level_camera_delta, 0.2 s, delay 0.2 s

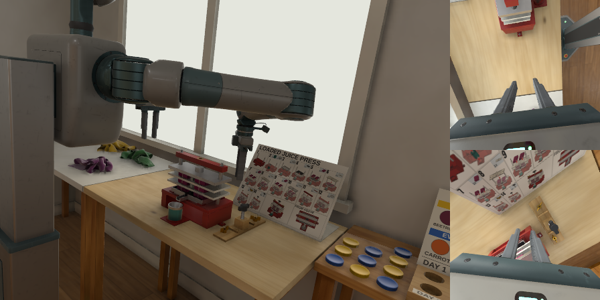R 99 368 1181, 0 100 0, 13 0 -99, 28. L -311 290 1381, 0 100 0, -63 0 -77, 44. Base. Camera 542, 3 22 97, 99 -11 0

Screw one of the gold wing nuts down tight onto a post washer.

R578582462500531499500 L500500500500500500500 B500500500
